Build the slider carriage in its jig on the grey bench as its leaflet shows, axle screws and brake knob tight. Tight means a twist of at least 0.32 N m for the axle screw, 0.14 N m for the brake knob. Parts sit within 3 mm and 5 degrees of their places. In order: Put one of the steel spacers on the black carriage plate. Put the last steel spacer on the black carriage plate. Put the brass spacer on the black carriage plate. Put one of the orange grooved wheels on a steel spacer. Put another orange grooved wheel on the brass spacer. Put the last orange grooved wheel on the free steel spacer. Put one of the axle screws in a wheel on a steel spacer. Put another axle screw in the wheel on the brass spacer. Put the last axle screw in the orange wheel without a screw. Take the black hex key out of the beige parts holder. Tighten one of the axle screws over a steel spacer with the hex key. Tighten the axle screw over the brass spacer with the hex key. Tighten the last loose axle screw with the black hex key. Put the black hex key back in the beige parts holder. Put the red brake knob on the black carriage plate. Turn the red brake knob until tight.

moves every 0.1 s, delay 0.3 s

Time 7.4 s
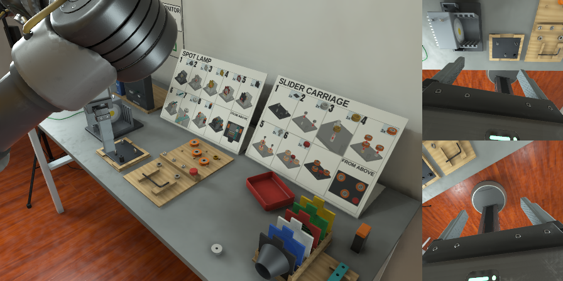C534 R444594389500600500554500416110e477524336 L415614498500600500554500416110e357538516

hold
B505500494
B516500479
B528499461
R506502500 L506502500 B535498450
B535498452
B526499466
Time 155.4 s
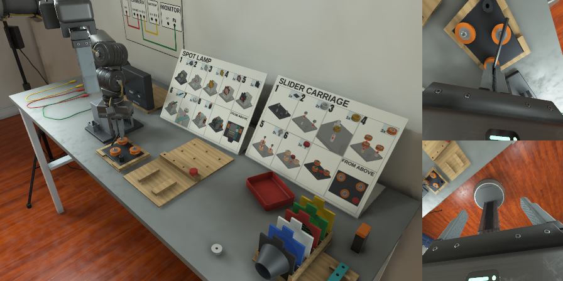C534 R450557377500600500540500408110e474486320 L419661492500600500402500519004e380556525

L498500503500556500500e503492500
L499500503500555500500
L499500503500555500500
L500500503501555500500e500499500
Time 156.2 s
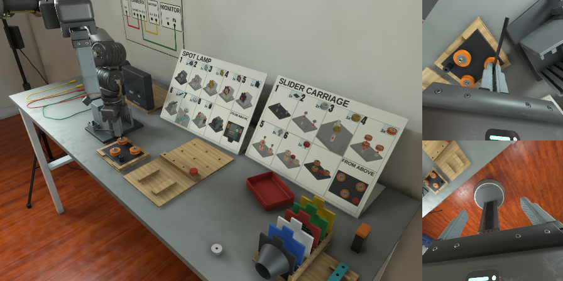C534 R450557377500600500540500408110e474486320 L417661495500600501519499598004e382551525

L500498499500493500500
L500495499500491500500
L500493499500494500500
L500495499500488500500
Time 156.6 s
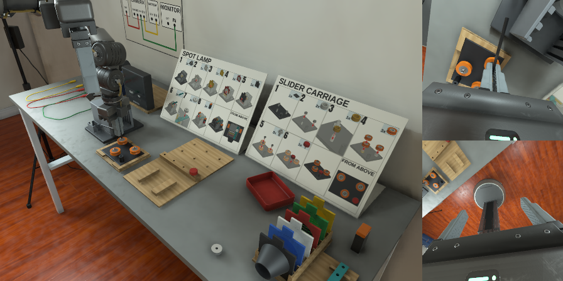C534 R450557377500600500540500408110e474486320 L417661495500600501546499589004e382551525

L499498499500477500500
L499500498500462500500
L500500497499451500500
L500500497500446500500
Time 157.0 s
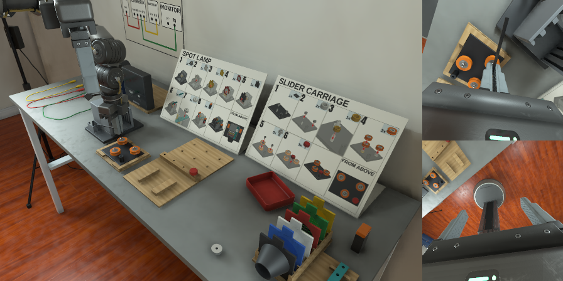C534 R450557377500600500540500408110e474486320 L417659495500600501531499595004e382550525

L500500497500444500500e499504500
L501500496500444500500
L503500496500444500500
L503500498500444500500
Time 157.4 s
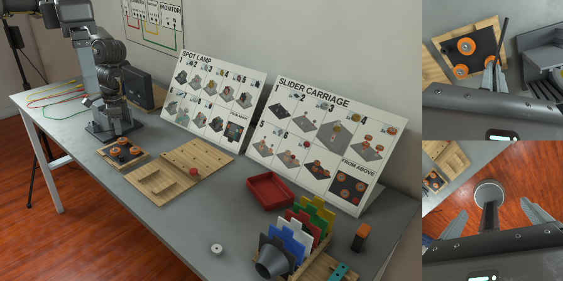C534 R450557377500600500540500408110e474486320 L417659494499600500463499593004e380553526

L504500499500444500500
L503500499500444500500e498505500
L503500500500443500500
L504500500500444500500
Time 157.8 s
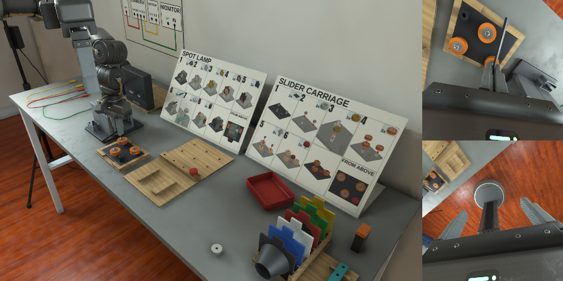C534 R450557377500600500540500408110e474486320 L419659493499600500408500538004e379556526

L504500501500444500500
L503500502500444500500e497505500
L502500502500443500500
L502500503500444500500e498501501
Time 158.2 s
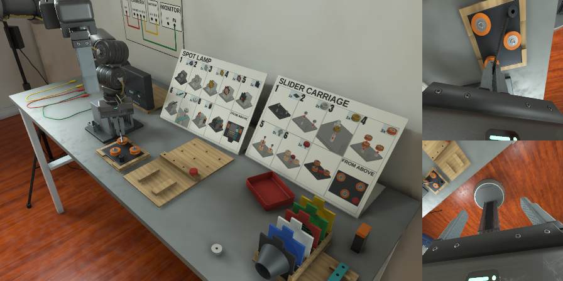C534 R450557377500600500540500408110e474486320 L420659493500600499408500460004e378559525

L501500503500444500500
L501499504500443499500e496502501
L500500503500445499500e495503501
L500500503500451499500
